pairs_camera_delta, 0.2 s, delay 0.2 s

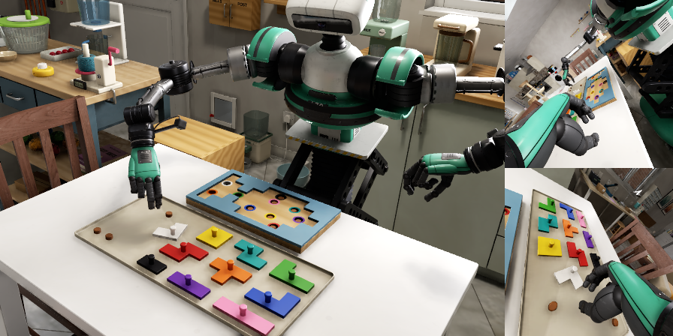R -252 82 1265, -2 89 46, 24 45 -86, 24, tips 15 28 124, 24 67 126, 6 67 125, -10 40 66, -21 39 59. L 396 57 1166, -29 80 53, 88 44 -18, 26, tips 15 -26 124, 23 -67 125, 6 -67 125, -10 -40 67, -21 -39 60. Base. Camera 737, 3 -89 -46

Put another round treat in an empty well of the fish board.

R: position x=-71 y=+27 z=-40 rotation rx=-0.8 ry=+15.3 rz=+8.5 grip=+2 thumb thumb_x=+0 thumb_y=-1 thumb_z=+0 index index_x=+0 index_y=+1 index_z=+0 middle middle_x=+0 middle_y=+1 middle_z=+0 ring ring_x=+0 ring_y=+0 ring_z=-1 little little_x=+0 little_y=+0 little_z=-1 | L: position x=+0 y=+0 z=+0 grip=+1 thumb thumb_x=+0 thumb_y=+0 thumb_z=+0 index index_x=+0 index_y=+0 index_z=+0 middle middle_x=+0 middle_y=+0 middle_z=+0 ring ring_x=+0 ring_y=+0 ring_z=+0 little little_x=+0 little_y=+0 little_z=+0 | base forward=+0 left=+0 turn_left=+0.0
